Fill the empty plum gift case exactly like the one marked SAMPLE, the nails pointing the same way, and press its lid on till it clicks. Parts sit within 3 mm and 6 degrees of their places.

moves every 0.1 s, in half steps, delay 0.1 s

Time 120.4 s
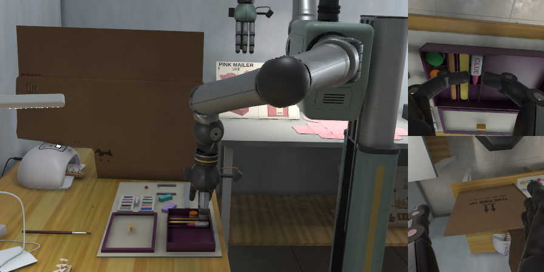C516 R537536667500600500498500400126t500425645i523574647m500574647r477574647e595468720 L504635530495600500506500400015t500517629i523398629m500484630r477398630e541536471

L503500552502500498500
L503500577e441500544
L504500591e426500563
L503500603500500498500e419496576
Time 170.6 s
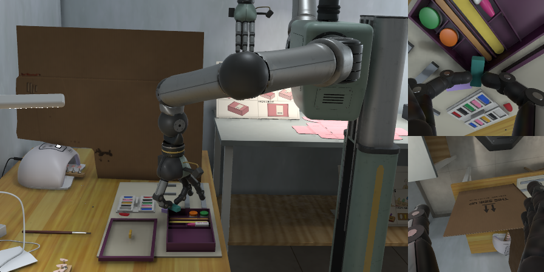C516 R537536667500600500498500400126t500425645i523574647m500574647r477574647e595468720 L485633540500600503445503416010t500515628i523409637m500488630r477409638e527537482

L513500454500430500500
L511498459500434500500
L509498469500448500500
L507500477500464500500
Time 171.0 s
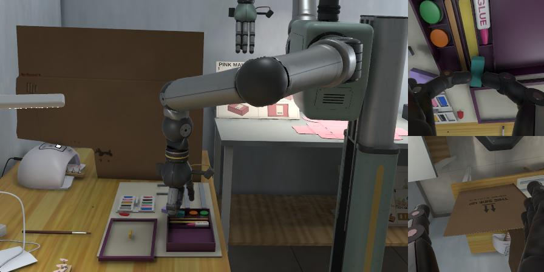C516 R537536667500600500498500400126t500425645i523574647m500574647r477574647e595468720 L488634531499600504494504400010t500515628i523409637m500488630r477409638e534538476

L505498489500482500500
hold
L502498500500500500500
hold
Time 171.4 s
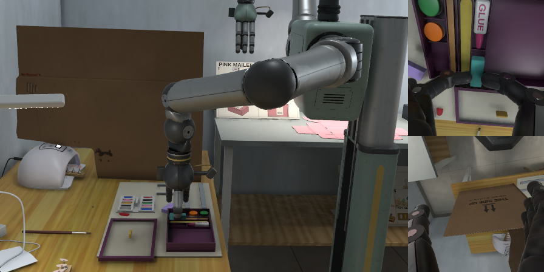C516 R537536667500600500498500400126t500425645i523574647m500574647r477574647e595468720 L488634529499600504506504400010t500515628i523409637m500488630r477409638e535538475

L502500500
L500508502500500502500
L500518502
L500522500
L500522500
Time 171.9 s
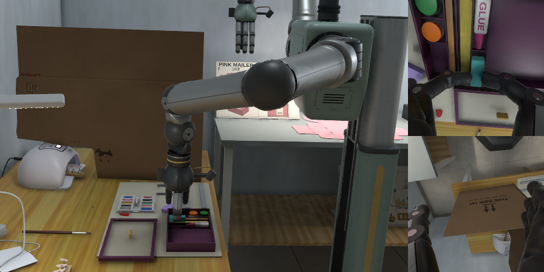C516 R537536667500600500498500400126t500425645i523574647m500574647r477574647e595468720 L488636529498600504506504400010t500515628i523409637m500488630r477409638e535540475

L500516500
L502508500
hold
L504500501
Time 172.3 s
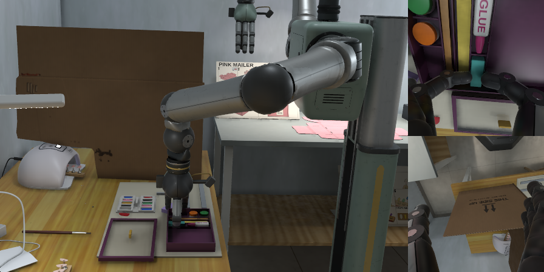C516 R537536667500600500498500400126t500425645i523574647m500574647r477574647e595468720 L488639529498600504506504400010t500515628i523409637m500488630r477409638e535541475

hold
L502500500
hold
L504500501
L504500499
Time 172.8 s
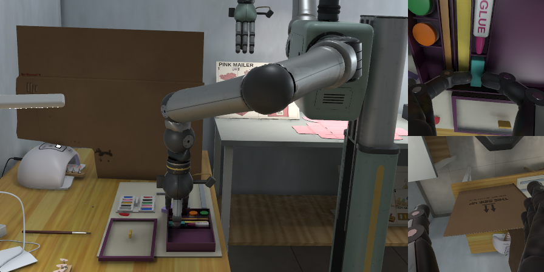C516 R537536667500600500498500400126t500425645i523574647m500574647r477574647e595468720 L488639529498600504506504400010t500515628i523409637m500488630r477409638e535541475

L504500499
hold
hold
Li500500501
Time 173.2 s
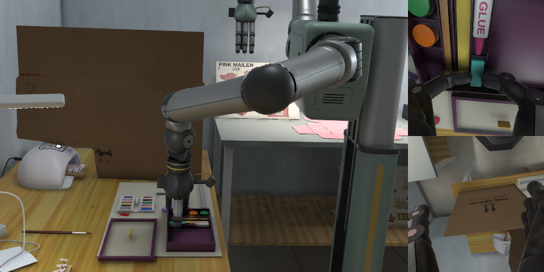C516 R537536667500600500498500400126t500425645i523574647m500574647r477574647e595468720 L488639529498600504506504400010t500515628i523409637m500487630r477409638e535541475

Lt500499500i500500501m500501500
Lt500501500i500501500m500499500
Li500501500
Lt500502500m500498500
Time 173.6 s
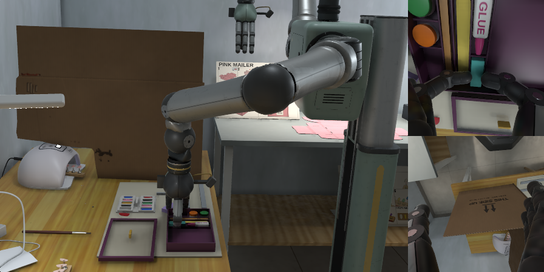C516 R537536667500600500498500400126t500425645i523574647m500574647r477574647e595468720 L488640529498600504506504400011t500516628i523410638m500487630r477409638e535541475

Lt500502500
L502498500t500501500
L502492500m500499500
L502484500e498484500
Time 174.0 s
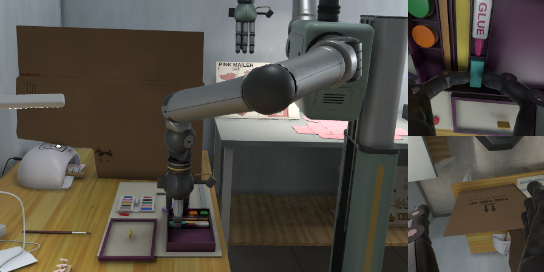C516 R537536667500600500498500400126t500425645i523574647m500574647r477574647e595468720 L488639528498600504506504400014t500517628i523410638m500485630r477409638e535541475

L500476502i500497498m500499500r500498499e500486498
L500472502i500493495r500494495e503490497
L502482500500500500500i500491494r500492494e500494500
Li500492494r500492494
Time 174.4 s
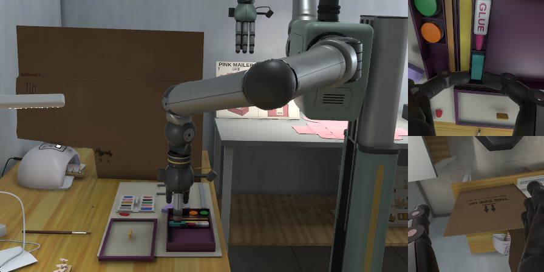C516 R537536667500600500498500400126t500425645i523574647m500574647r477574647e595468720 L488635529498600504506504400015t500517628i523404634m500485630r477404635e536538475

Li500495496r500494495
Li500496497r500497497
L500498502500498500500t500502500m500498500r500499499
L490498508500486500500t500505500m500494500r500496496
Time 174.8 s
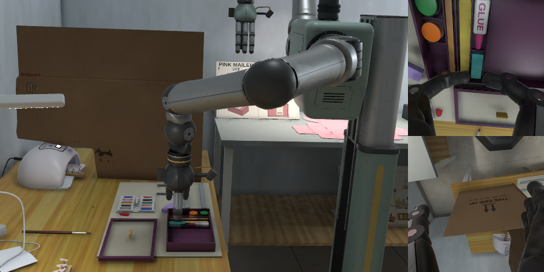C516 R537536667500600500498500400126t500425645i523574647m500574647r477574647e595467720 L488635529498600504506504400015t500517628i523397629m500484630r477401633e536538475

L474500515500472500500t500507500m500493500r500496496
L456502523500452500500m500494500r500496496
L442502530500436500500
L433502534500426500500
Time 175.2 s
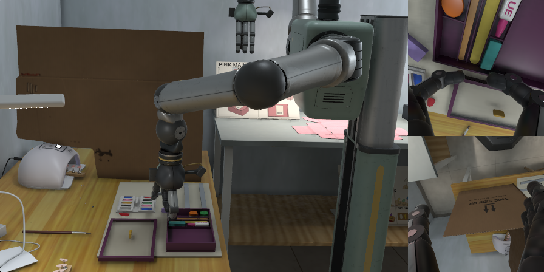C516 R537536667500600500498500400126t500425645i523574647m500574647r477574647e595467720 L479635533497600503539504408028t500523628i523397629m500478630r477401632e529540481

L428502537500420500500e446510557
L430504537500418500500t500501501e445498563
L426504538500416502500e450494565
L428504535500422502500e454504567
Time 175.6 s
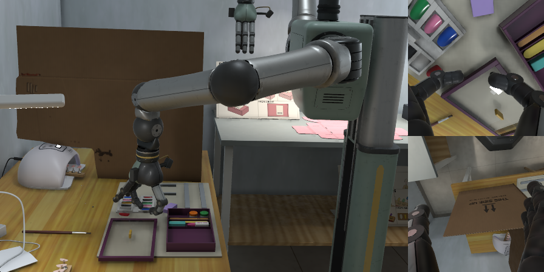C516 R537536667500600500498500400126t500425645i523574647m500574647r477574647e595468720 L462636541496600502585504448030t500525629i523397629m500477631r477401632e517540494

L440504531502430500500e464512559
L453502526502446502500
L467500517500464502500
L484498509500480502500
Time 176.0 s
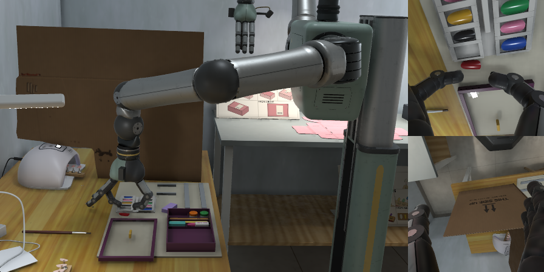C516 R537536667500600500498500400126t500425645i523574647m500574647r477574647e595468720 L451637546496600501599504487030t500525629i523397629m500477631r477401632e510543505

hold
hold
hold
hold
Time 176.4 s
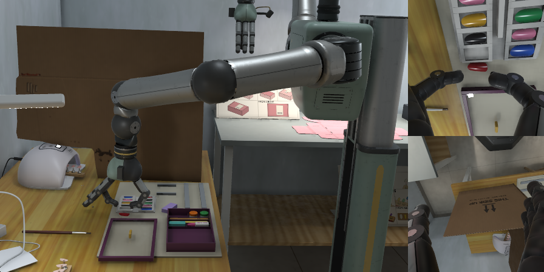C516 R537536667500600500498500400126t500425645i523574647m500574647r477574647e595468720 L451637547495600501599505490030t500525629i523397629m500477631r477401632e510543505

L503510497500496498500
L503520497500492498500
L502522498
L502520498500498500500
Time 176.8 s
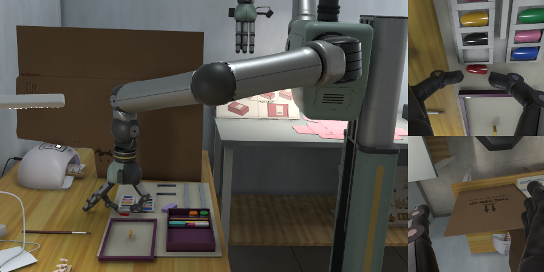C516 R537536667500600500498500400126t500425645i523574647m500574647r477574647e595468720 L451641546496600501600504493030t500525629i523397629m500477631r477401632e510545506

L500516500
L500510500
hold
L502504500
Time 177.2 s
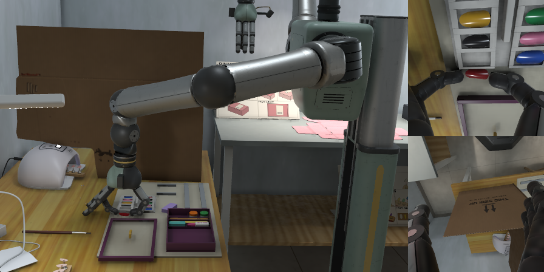C516 R537536667500600500498500400126t500425645i523574647m500574647r477574647e595468720 L451643546496600500600504494030t500525629i523397629m500477631r477401632e510546507

hold
Lt500498500m500502500r500497497
Lt500495501m500505500
hold
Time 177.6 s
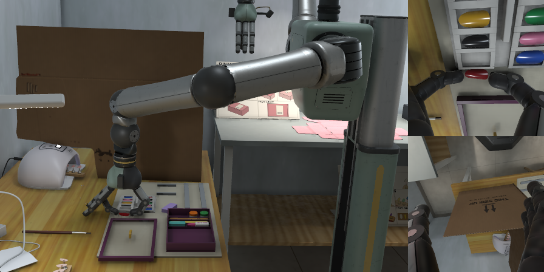C516 R537536667500600500498500400126t500425645i523574647m500574647r477574647e595468720 L451643546497600500600503494028t500524628i523397629m500479630r477401633e510546507

Lm500505500
Lm500505500r500496496
Lt500501500m500501500
Lt500500499i500502501m500503498r500497498
Li500504503r500499499
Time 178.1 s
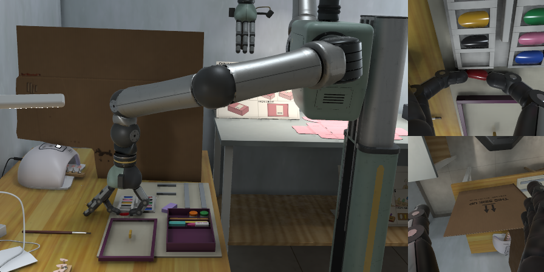C516 R537536667500600500498500400126t500425645i523574647m500574647r477574647e595468720 L451643546497600500600503494023t500523629i523397629m500482631r477402633e510546507

Lt500498500i500504504m500503499r500501500
Li500506505r500502502
Li500506505r500505504
Lr500506505
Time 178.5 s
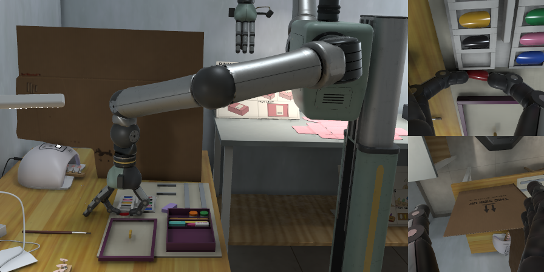C516 R537536667500600500498500400126t500425645i523574647m500574647r477574647e595468720 L451643546497600500600503494023t500523628i523403634m500483630r477402633e510546507

Li500503502r500504503
hold
L502496500
L502488500i500502501
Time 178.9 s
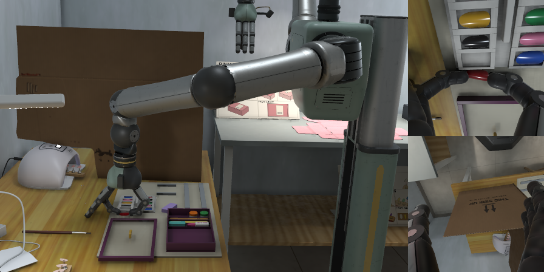C516 R537536667500600500498500400126t500425645i523574647m500574647r477574647e595468720 L451643546497600500600503494022t500523628i523407637m500483630r477407637e510546507

L502480500
L502476500t500497499m500503499r500501501
L502478511500494500500
L501482523500486500500r500501500e490486518
